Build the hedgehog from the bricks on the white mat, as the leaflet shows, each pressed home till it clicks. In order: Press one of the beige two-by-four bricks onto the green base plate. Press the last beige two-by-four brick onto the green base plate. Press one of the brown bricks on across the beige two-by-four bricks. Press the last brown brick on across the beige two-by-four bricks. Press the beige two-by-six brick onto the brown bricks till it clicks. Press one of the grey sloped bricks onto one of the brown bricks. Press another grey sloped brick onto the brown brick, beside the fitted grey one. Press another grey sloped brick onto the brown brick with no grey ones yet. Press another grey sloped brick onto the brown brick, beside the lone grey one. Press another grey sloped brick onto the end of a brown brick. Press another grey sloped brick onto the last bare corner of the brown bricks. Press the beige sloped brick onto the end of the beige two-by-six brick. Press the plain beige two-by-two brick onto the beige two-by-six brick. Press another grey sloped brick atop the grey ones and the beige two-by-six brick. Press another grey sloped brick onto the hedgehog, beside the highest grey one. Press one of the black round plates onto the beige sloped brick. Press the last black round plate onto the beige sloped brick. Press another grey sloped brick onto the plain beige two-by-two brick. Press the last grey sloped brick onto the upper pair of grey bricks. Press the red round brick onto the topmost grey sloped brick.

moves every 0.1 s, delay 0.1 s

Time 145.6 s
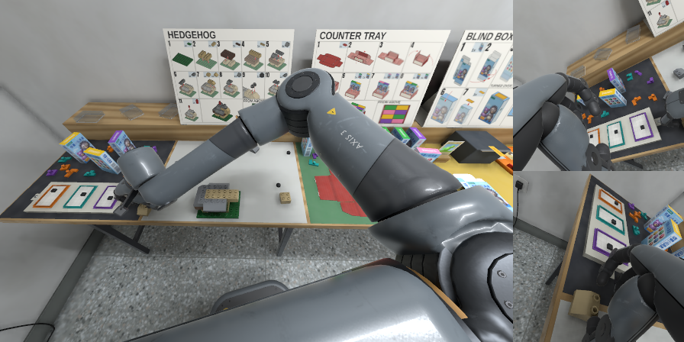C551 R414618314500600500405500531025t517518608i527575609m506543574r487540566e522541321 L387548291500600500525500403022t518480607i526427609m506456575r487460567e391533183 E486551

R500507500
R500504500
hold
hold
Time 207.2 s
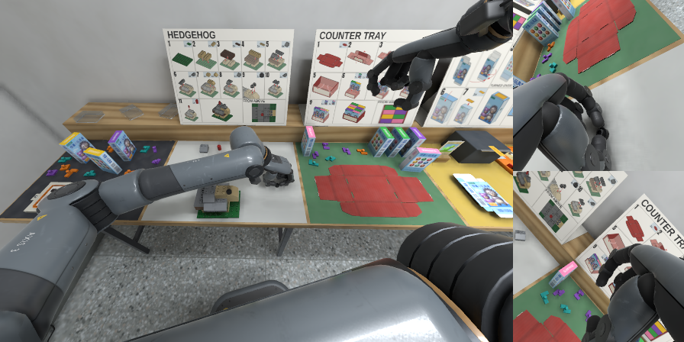C551 R571547340501600500474500597023t517519608i526574609m506544574r487540566e623539249 L520622334500600500403500476003t517470608i525444609m506456572r487460564e417575288 E486551

L497470499m500500497r500500497
L493456498t502491496m500500497r500500497e492479504
L484451493e482476499
L470454487m500500497r500500497
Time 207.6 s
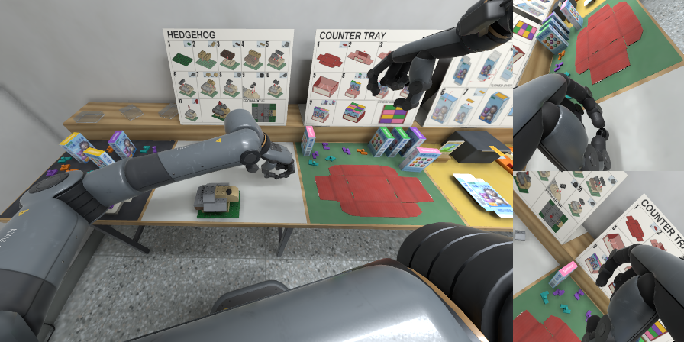C551 R571547340500600500474500597023t517519608i526574609m506544574r487540566e623539249 L517605333500600501403500476002t516470608i525445610m506456568r487460560e412567289 E486551

L456465483
L446480479
L445492478499500500500i499508494m500500497r500499499
L450499480
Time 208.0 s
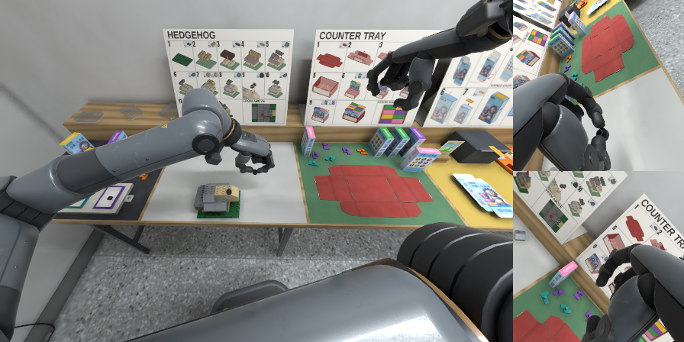C551 R571547340500600500474500597023t517519608i526574609m506544574r487540566e623539249 L498595326500600501403500475002t516470608i525445610m506456566r487460558e400564281 E486551

L460505484
L473509489m500499499r500499499
L485509494
hold
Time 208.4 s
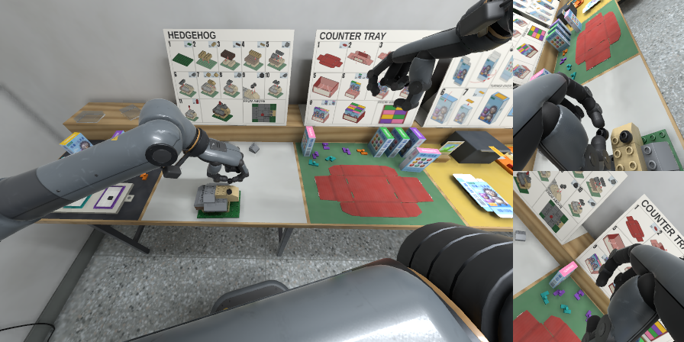C551 R571547340500600500474500597023t517519608i526574609m506544574r487540566e623539249 L483597319500600501403501475003t516470608i525445610m506455563r487458557e386564265 E486551

L499501500
hold
hold
L501505499498500501500
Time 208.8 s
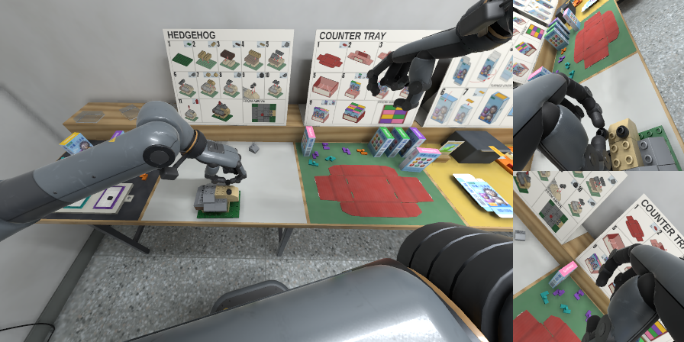C551 R571547340500600500474500597023t517519608i526574609m506544574r487540566e623539249 L483597319500600500403500475003t516470608i525445610m506455563r487458557e386564265 E486551

L501508498
L501507498
L501505498499500500500
L500505498
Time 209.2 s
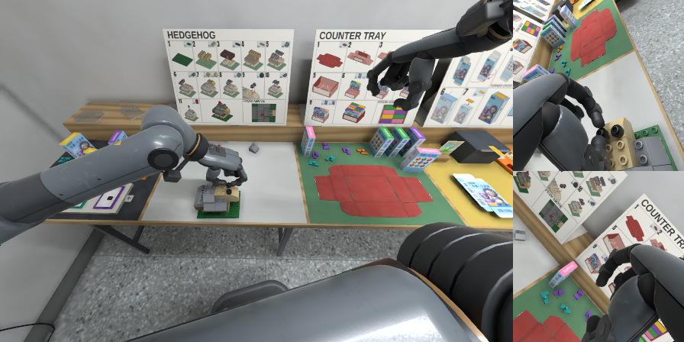C551 R571547340501600500474500597023t517519608i526574609m506544574r487540566e623539249 L483600318499600498403499475003t516470608i525445610m506455563r487458557e386565265 E486551

L500505499
L500503500
hold
hold
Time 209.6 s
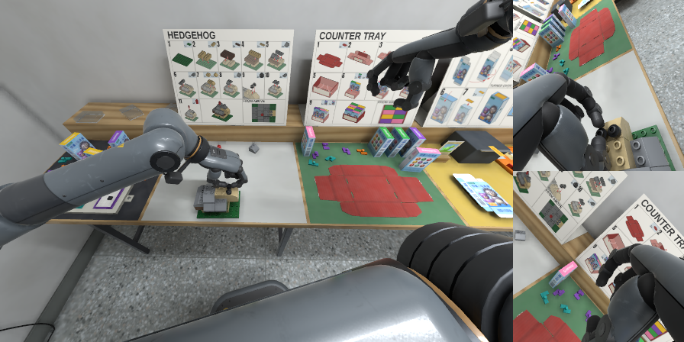C551 R571547340501600500474500597023t517519608i526574609m506544574r487540566e623539249 L483601318499600497403499475003t516470608i525445609m506455563r487458557e386565265 E486551

L500501501t503488495i499509495r500499500
L501501502t504486494i499511494
Lt504485493i499512493
L499501501
